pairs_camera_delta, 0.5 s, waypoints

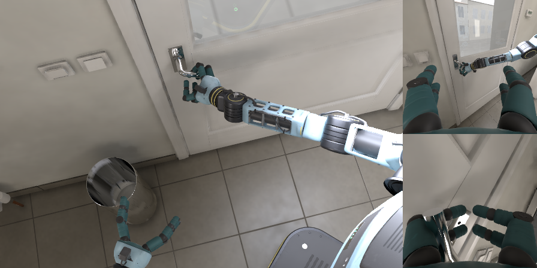R -38 -174 1514, -61 -45 65, -38 89 26, 8, tips 19 -13 109, 19 12 109, -19 12 109, -19 -12 109. L -122 188 1155, 36 -87 34, 93 33 -13, 112, tips 19 66 131, 19 -66 131, -19 -66 131, -19 66 131. Camera 2309, -8 -32 -95

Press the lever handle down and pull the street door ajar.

R: position x=+20 y=+69 z=-20 rotation rx=+0.7 ry=-0.3 rz=-4.4 grip=-3 thumb thumb_x=+0 thumb_y=+5 thumb_z=-2 index index_x=+0 index_y=+0 index_z=+0 middle middle_x=+0 middle_y=+0 middle_z=+0 ring ring_x=+0 ring_y=+2 ring_z=-1 | L: position x=-3 y=+1 z=+1 rotation rx=-0.1 ry=+0.2 rz=-0.1
